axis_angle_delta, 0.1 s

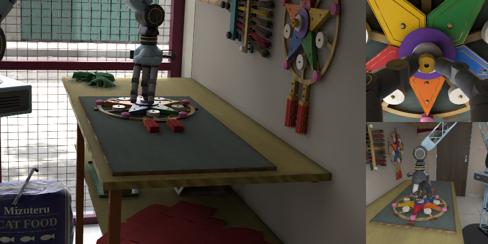R 729 46 72, 0 -1 -100, -76 -64 0, 18, tips 0 -22 175, 30 95 177, 0 19 177, -30 95 176. Base. Camera -670 -1577 517, 68 69 -25, 72 -69 5

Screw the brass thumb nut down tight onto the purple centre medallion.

position: 0.0 0.0 -0.1; rotation: 0.00 0.00 -1.00 9.0; gripper: 0.3; thumb: 0.0 0.6 -0.2; index: 0.0 0.0 0.0; middle: 0.0 -1.0 -0.3; ring: 0.0 0.0 0.0
base: 0.0 0.0 0.0
